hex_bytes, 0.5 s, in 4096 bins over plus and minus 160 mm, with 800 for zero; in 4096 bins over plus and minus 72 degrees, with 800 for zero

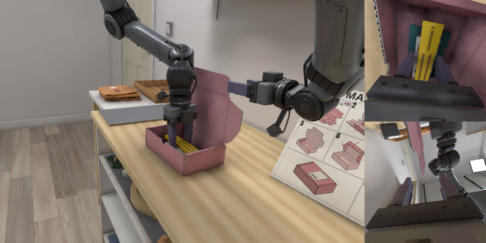R 167 147 711, -55 7 83, -83 0 -55, 60. L 15 354 802, 6 100 4, 83 -7 55, 48. Base. Camera 402, 2 34 94, 100 -6 0

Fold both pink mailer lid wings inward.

8008008008008008005CAA148564AD81B6807F37C9800800800
